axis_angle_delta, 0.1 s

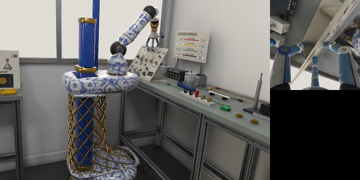R 475 247 1093, 0 0 -100, -100 -2 0, 52, tips 0 -34 147, 30 17 147, -30 17 147. Base. Camera -533 -1438 1190, 45 86 -23, 89 -44 7

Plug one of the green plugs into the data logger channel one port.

position: 0.0 0.0 0.0; gripper: 5.0; thumb: 0.0 0.5 0.0; index: -0.4 -0.2 0.0; middle: 0.4 -0.3 0.0
base: 0.0 0.0 0.0
